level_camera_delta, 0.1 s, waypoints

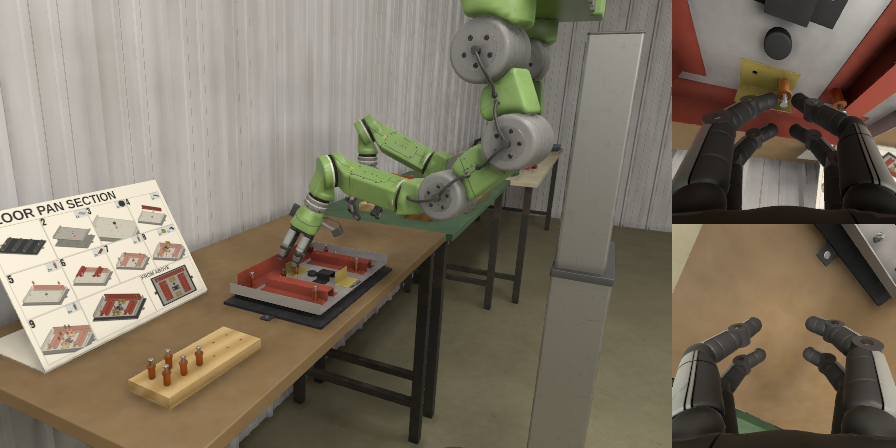R 98 383 1504, 1 100 0, -96 0 -27, 43, tips 19 -30 147, 18 30 147, -18 29 146, -18 -29 146. L -108 430 1223, -41 91 10, -22 1 -98, 13, tips 19 14 147, 18 -14 147, -18 -14 146, -18 14 146. Base. Camera 1352, 1 27 96, 100 -2 0

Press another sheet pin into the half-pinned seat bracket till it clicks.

R500500500500500500499t500500500i500500500m500500500r500500500 L499479496499501501499t500500500i500500500m500500500r500500500 B500500500
